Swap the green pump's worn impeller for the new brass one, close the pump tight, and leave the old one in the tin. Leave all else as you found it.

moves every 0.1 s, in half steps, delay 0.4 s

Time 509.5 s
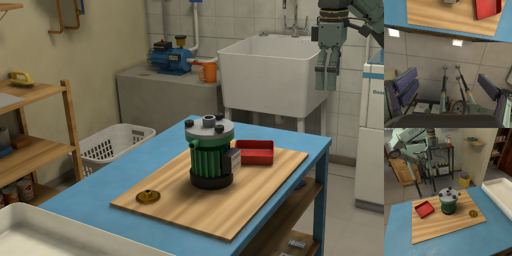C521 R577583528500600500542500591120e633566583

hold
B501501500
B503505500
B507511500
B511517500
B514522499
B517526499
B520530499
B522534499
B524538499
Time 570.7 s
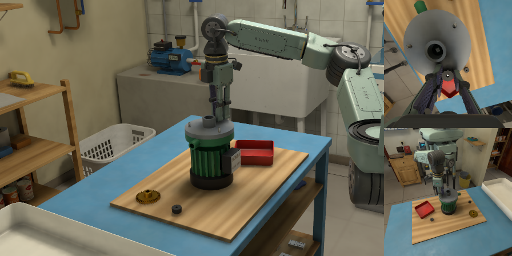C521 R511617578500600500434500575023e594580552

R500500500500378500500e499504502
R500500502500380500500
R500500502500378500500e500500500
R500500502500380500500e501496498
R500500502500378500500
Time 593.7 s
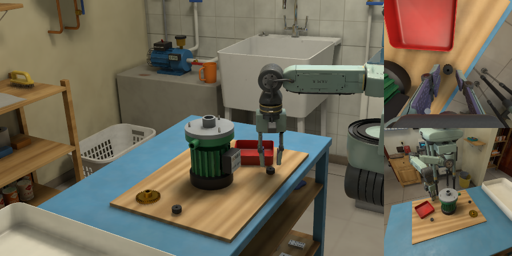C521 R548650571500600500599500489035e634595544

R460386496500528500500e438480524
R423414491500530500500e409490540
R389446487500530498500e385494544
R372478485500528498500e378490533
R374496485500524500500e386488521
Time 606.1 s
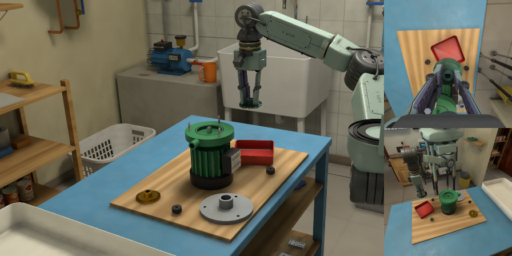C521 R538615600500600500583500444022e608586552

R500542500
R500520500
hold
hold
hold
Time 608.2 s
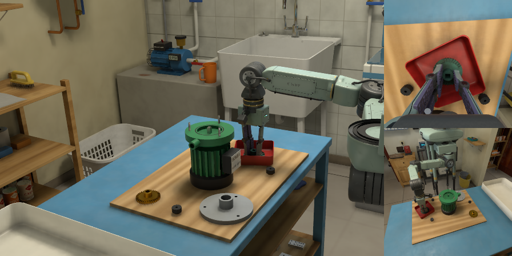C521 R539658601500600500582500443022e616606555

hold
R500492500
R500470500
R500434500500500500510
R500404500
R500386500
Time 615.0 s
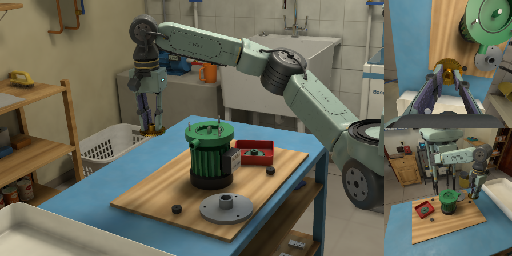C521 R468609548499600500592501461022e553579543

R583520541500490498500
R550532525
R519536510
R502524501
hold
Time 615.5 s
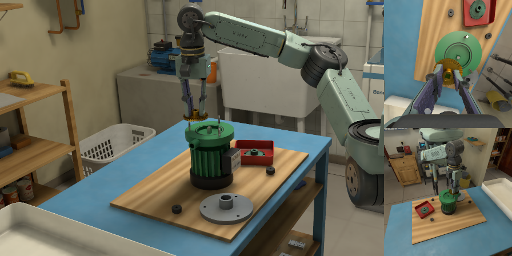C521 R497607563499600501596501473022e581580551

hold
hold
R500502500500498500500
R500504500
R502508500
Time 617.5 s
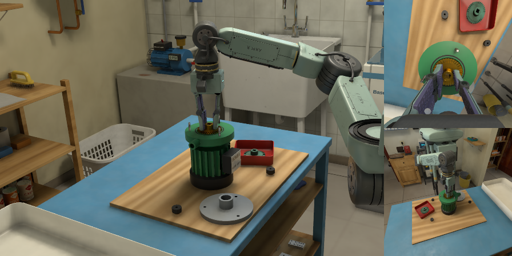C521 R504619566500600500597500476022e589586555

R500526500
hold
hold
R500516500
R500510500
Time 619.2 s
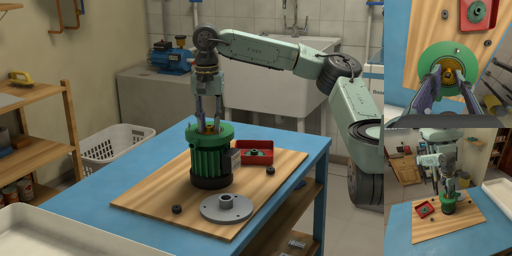C521 R504620566500600500597500476032e589587555

R500442494
R506448474500502500521
R510466442500506500500
R517484411500510500500e526474487
R520494392500512500500
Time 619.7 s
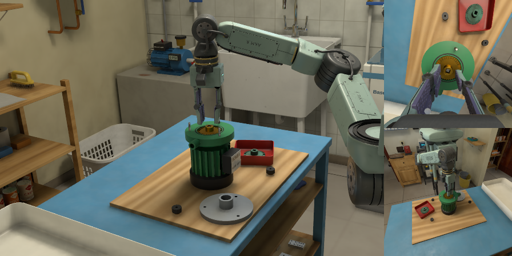C521 R504613566500600500597500476032e588584554

R524504384500512498500
R524514383500514498500
R518538394498516500500
R516572416498518500500
R511600446498516500500
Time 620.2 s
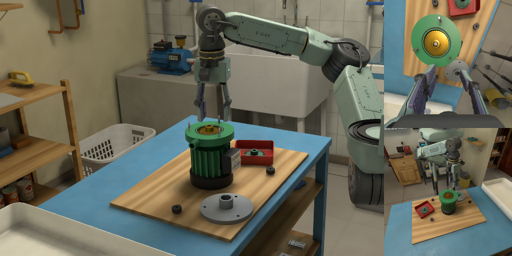C521 R508607545499600501595501469054e592577550

R506618474498514499500e502562531
R502616491496512499500e496574534
R500604498498512500500
R500580498500510502500
R500556498
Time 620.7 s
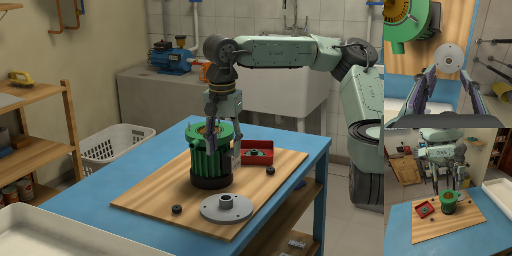C521 R512621524500600501590501457054e597577550

R500532500498502500500
R500514500
hold
hold
R500512500500500500497
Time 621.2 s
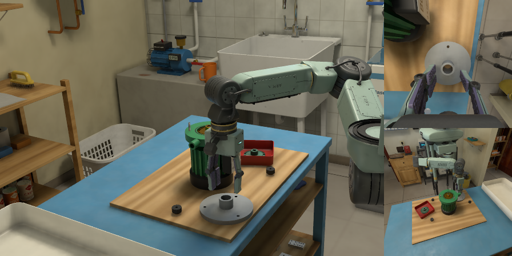C521 R512646523500600500586500449054e596590555

R500524500
R498532500
R498532500
R500530500
R502524500
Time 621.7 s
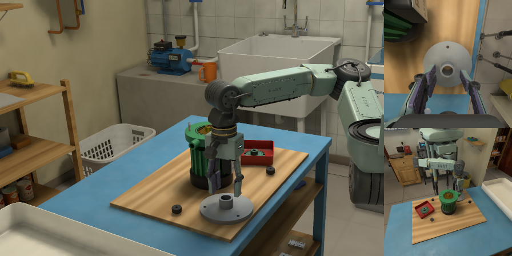C521 R512648523500600500586500448053e596591556

R500514500
hold
R500500500
R500498500502500500460
R500500500502500500460
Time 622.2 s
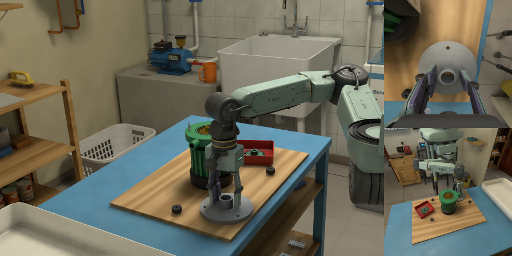C521 R512656523500600500586500448051e596595557

R500500500500500500460
R500500500498502500460
R500500500500502500464
R500500500500500500500
hold
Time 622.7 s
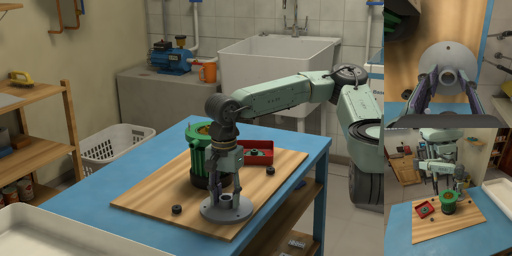C521 R512656523500600500586500448040e595595557

hold
hold
hold
R500476500
R500450500
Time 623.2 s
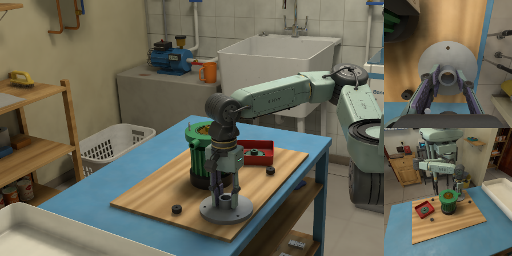C521 R512656523500600500585500448035e596595557

R500416500
R500390500
R500372500
R500366502
R497368513
R493374529
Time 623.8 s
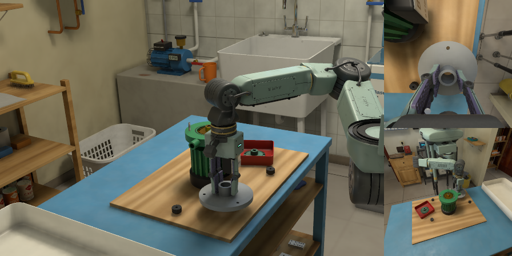C521 R512647523500600500585500448035e596591556

R487404563
R482434600
R479468619500502500500
R477488628
R479502619
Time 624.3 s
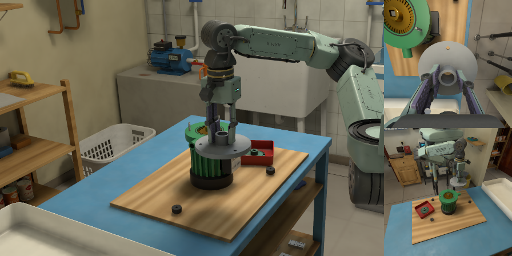C521 R511610528500600500586500448035e595577550

R480506606
R487516571
R493524537
R497518513
hold
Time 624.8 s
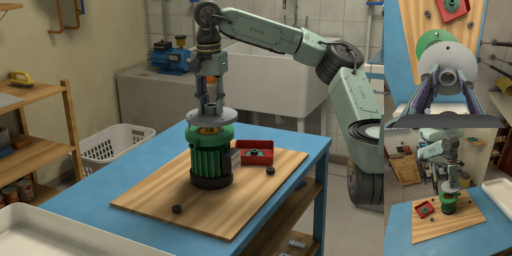C521 R505604559500600499585499448035e588579551

hold
hold
R500500500
R500502500
R500504500
R500506500
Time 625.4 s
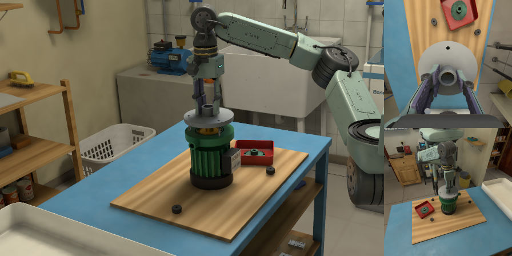C521 R504608566500600500585500448035e586582553

R502508500
R502508500
R500506500
R500506498
R500508498
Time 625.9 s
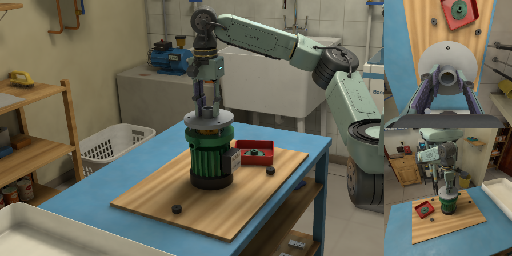C521 R504609566500600500585500448035e586582553

R502508500
R500508500
R500506500
R500506500
R500508500
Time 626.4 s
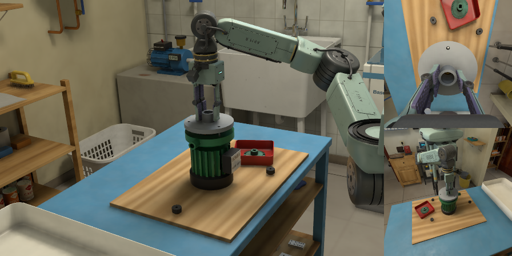C521 R504613566500600500585500447035e587584554

R500508500
R502508500
R502506500
hold
hold
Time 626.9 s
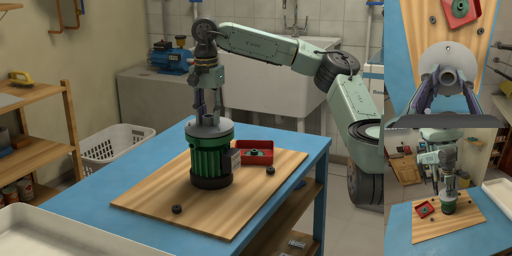C521 R504616566500600500585500447035e588585554

R500498500
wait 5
R500500500502500500514
R500500500
R500500500500500500500
hold
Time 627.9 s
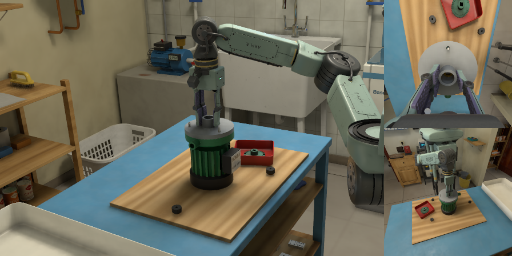C521 R504616566500600500585500447035e588586554

hold
hold
R500488500
R502466500
R516456500500496500490
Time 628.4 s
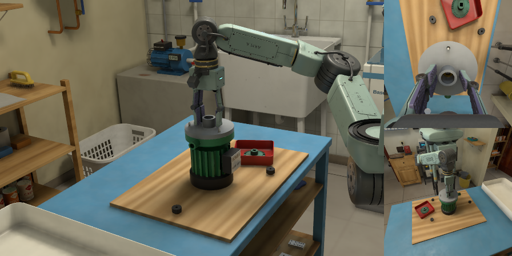C521 R504616566500600500585500447049e588585554

R545458505500488500500
R579472511500480500500
R609486514500472500500e601492484
R628500515500468500500e622496477
R632510516500466500500e624496466
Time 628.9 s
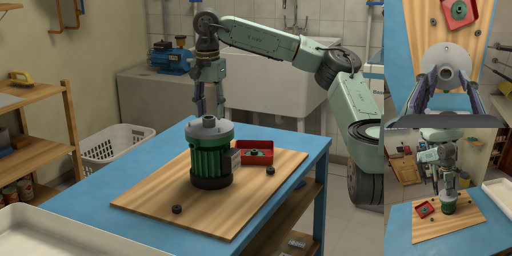C521 R505611566500600500586500449049e588583553

R619536515500460498500e613514467
R596572513500456498500e597526469
R564606508498458499500e574542481
R530624503498464499500e547554496
R506626500500474498500e529538499
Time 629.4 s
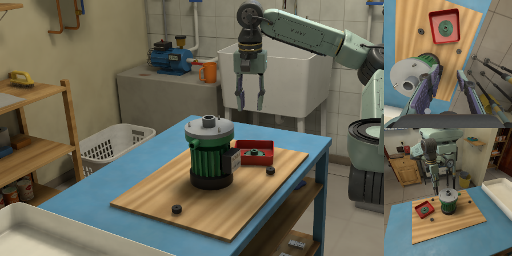C521 R533608570499600501596501472039e615582549

R500620500e518528499
R500592500e515526500
R500564500
R500540500
hold
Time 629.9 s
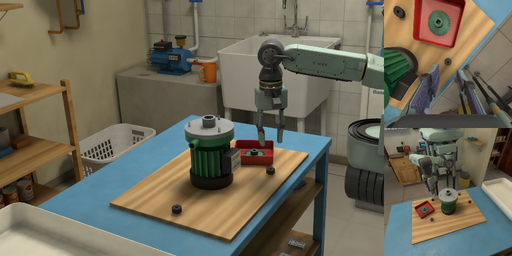C521 R548638572500600500600500507040e632592545

hold
hold
hold
R500512502500500500496
R500526502
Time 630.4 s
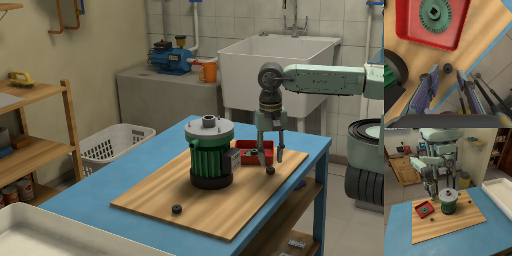C521 R548651571500600500600500506040e634597545

R500532500
R500532500
R498526500
R498522500
R500514500
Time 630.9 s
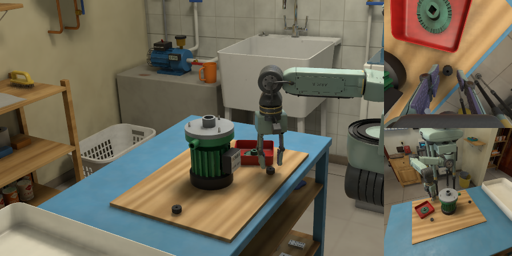C521 R548654572500600500600500506039e634599545

hold
hold
R500498500500500502482
hold
hold
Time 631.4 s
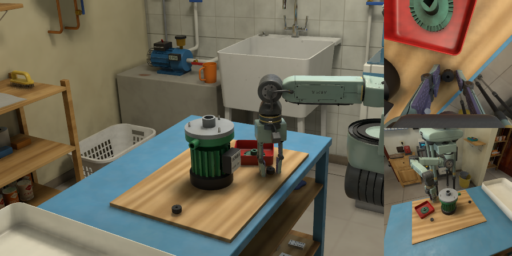C521 R548660572500600500600500506035e634602546

hold
hold
hold
R500500500500500500493
R500500500500500500504
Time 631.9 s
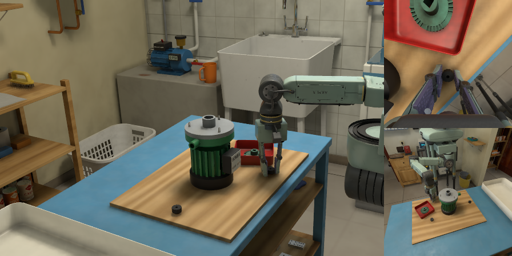C521 R548660572499600500600501506024e635602546

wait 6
R500480500
R500454500500498500500
R500424500500492500500
R500402500500486498500
R500384500500480498500
R500376500500474500500
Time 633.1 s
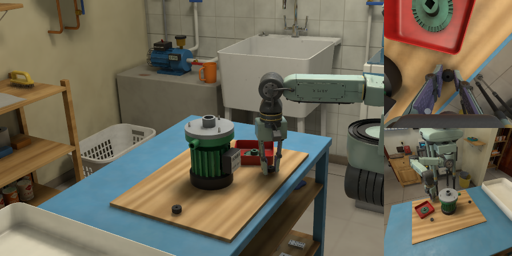C521 R548657572499600500600501507023e635601546

R496372501500470500500
R484378502500468498500
R451394508500466498500
R417416515500464500500e401470532
R393454519500466500500e386486537
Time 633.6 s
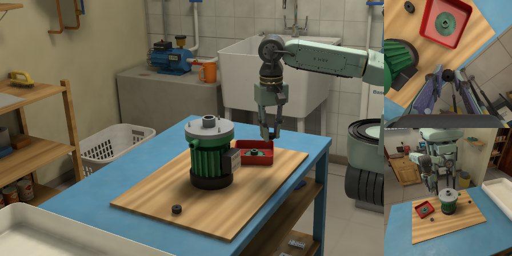C521 R548629572499600501597501524024e632590544

R384486521502470500500
R384502521502474500500
R403510516502480500500
R437522510502486501500
R467530506
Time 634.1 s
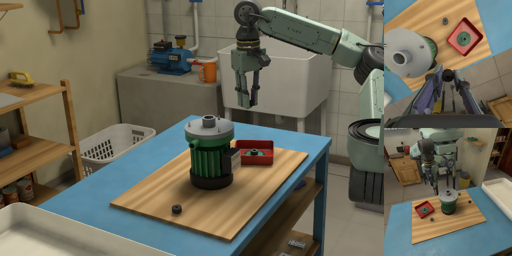C521 R529607575500600499585501552023e612581549

R489524505500498502500
hold
R500502500
hold
hold
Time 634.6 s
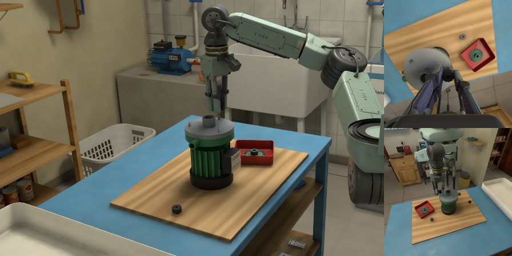C521 R512610578500600500578500563023e592582553

R500504500
R499506502
R499508502
R500510500
R500510500
R500508500
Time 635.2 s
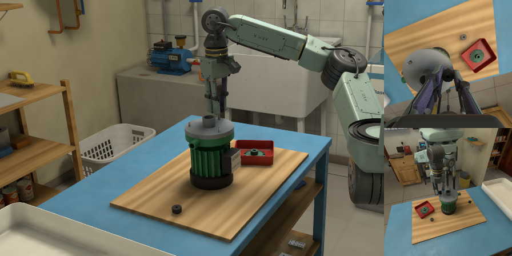C521 R511612578500600500578500563023e592583553

R500508500
R500510500
R500510500
R500510500
hold
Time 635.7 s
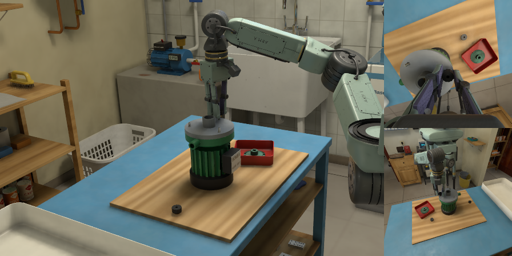C521 R511614578500600500578500563023e592585554

hold
R500502500500550500500
R500502500500598500500
R500502502500620500500
R500502502500620500500e504468484
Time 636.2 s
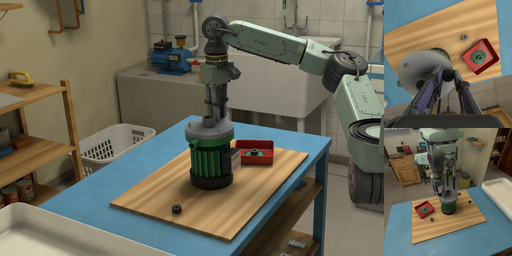C521 R511616578499600500578500563023e593586554

R502502501500622500500
R502502500500620500500
R502502500500622500500e501492498
R502502500500620500500
R500502500500622500500e500504502
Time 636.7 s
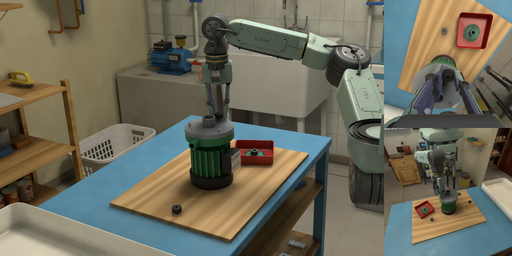C521 R511616578500600500597500477023e594580552

R502502500500620500500
R502502500500620500500e501508504
R502502500500620500500
R500502500500620500500e500504502
R500502500500620500500e500502502
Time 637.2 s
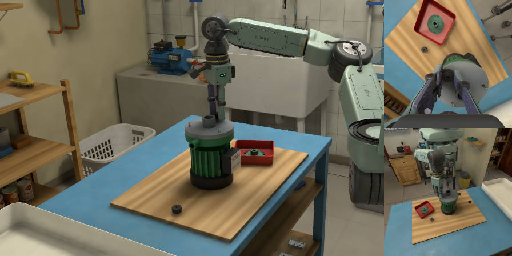C521 R512616578500600500533500405023e595577550

R500502500500622500500e501508504
R500502500500620500500e502500500
R500502500500622500500e502500500
R500502500500620500500e500500500
R500502500500620500500e500502500
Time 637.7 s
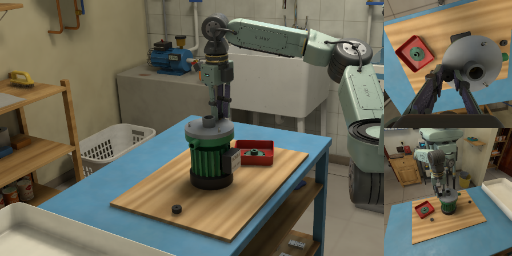C521 R511616578500600500422500437023e595577550

R500502500500622500500e500504502
R500502500500622500500
R500502500500614500511e500504502
R500502500500570500500
R500502500500528500500
